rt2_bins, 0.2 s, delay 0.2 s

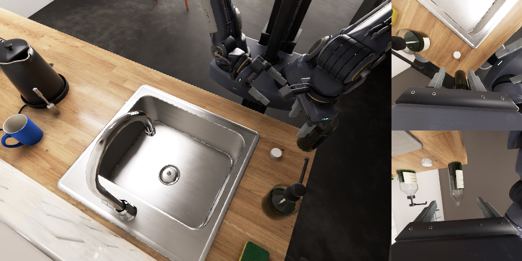R 295 82 1064, 21 94 -26, -98 22 0, 100. L 426 175 1118, 1 0 -100, -84 -55 -1, 56. Camera 844 84 1635, -44 -24 -86, -47 88 0

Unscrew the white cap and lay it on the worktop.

1 128 128 128 128 128 128 24 128 128 128 128 128 128 125
